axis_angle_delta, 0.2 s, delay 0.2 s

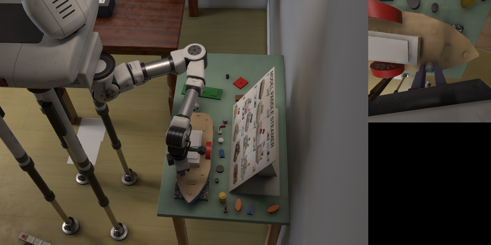R 540 -216 87, 0 0 -100, 35 -94 0, 21. Base. Camera 736 -1012 1528, -12 57 -81, 99 10 -7

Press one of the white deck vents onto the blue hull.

position: 0.0 0.0 -0.6; rotation: 0.72 -0.69 0.06 0.2; gripper: 1.1
base: 0.0 0.0 0.0
